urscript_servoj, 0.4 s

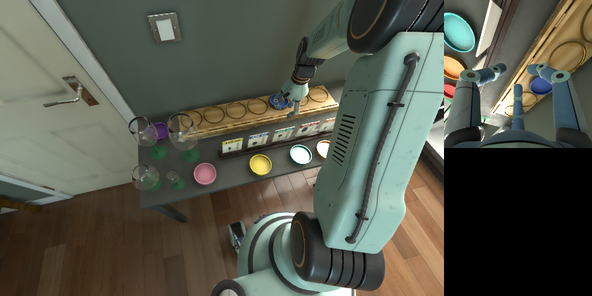R joints 21 30 101 3 44 -23, 451 -186 130, -3 0 -100, 100 -1 -3, 42, tips 0 -31 147, 23 14 147, -24 14 147. Torso joints 286. Base. Head -14 62. Camera 34 195 717, 45 -11 -88, -24 -97 0
servoj([0.3752, 0.5220, 1.7599, 0.0468, 0.7687, -0.4014])
rq_move(180)
set_thumb([0.000, -0.031, 0.147])
set_index([0.023, 0.014, 0.147])
set_middle([-0.024, 0.014, 0.147])
set_torso([0.286])
set_base([0.000, 0.000, 0.0000])
set_head([-0.2401, 1.0859])

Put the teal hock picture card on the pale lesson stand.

servoj([0.3762, 0.3499, 2.0008, 0.0438, 0.7239, -0.4025])
rq_move(219)
set_thumb([0.000, -0.019, 0.144])
set_index([0.012, 0.007, 0.143])
set_middle([-0.012, 0.007, 0.143])
set_base([0.000, 0.000, 0.0003])
set_head([-0.2381, 1.0857])
